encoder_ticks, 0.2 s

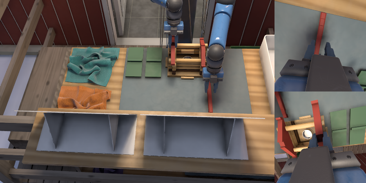R joints -28 -6 120 -7 -100 25, 407 -74 203, 27 0 -96, 2 -100 1, 20. L joints -12 22 64 -3 -72 12, 613 118 95, 25 0 -97, 0 -100 0, 33. Torso joints 845. Base. Camera 1501 -99 1366, -56 -10 -82, -7 99 -7
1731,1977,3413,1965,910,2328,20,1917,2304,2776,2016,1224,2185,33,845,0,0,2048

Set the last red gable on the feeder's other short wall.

1695,1956,3409,1958,928,2376,0,1927,2352,2664,2016,1293,2177,33,845,0,0,2048
